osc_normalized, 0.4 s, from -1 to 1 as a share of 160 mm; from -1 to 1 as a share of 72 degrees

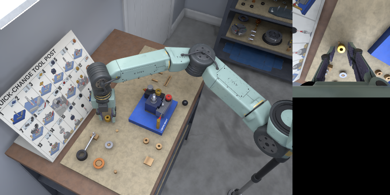R 814 145 42, 0 0 -100, -84 -54 0, 37. Base. Camera 421 551 906, 28 -53 -80, -87 -48 1

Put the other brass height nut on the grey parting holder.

[0.000, 0.000, 0.000, 0.000, 0.000, 0.000, 0.76, 0.000, 0.000, 0.000]
